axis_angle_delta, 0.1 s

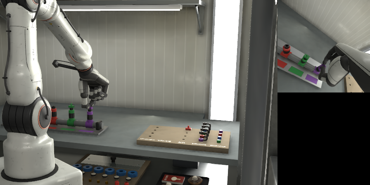R 487 261 100, 0 0 -100, 89 46 0, 2, tips 24 49 155, 26 81 157, 9 63 89, -15 61 80, -31 59 72. Base. Camera -445 -993 472, 69 70 -19, 71 -70 1

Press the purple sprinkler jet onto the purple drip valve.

position: 0.0 0.0 0.0; rotation: 0.28 -0.94 0.18 0.1; gripper: 0.7; thumb: 0.0 -0.3 0.0; index: -0.1 0.4 0.0; middle: 0.0 0.0 0.3; ring: 0.0 -0.1 0.2; little: 0.1 -0.1 0.2
base: 0.0 0.0 0.0
